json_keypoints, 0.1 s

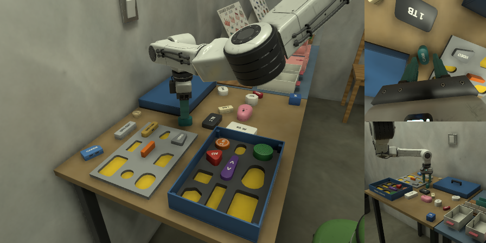R 758 91 56, 0 0 -100, -49 87 0, 39. Base. Camera 392 768 488, 42 -74 -52, -89 -46 -5
{"arm": {"points": [758.4, 90.3, 176.2, 772.8, 65.0, 56.1, 743.6, 116.4, 56.3]}, "base": [0.0, 0.0, 0.000]}

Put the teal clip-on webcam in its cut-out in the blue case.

{"arm": {"points": [758.5, 87.3, 173.0, 773.2, 61.5, 53.0, 744.1, 112.8, 52.9]}, "base": [0.0, 0.0, -0.001]}
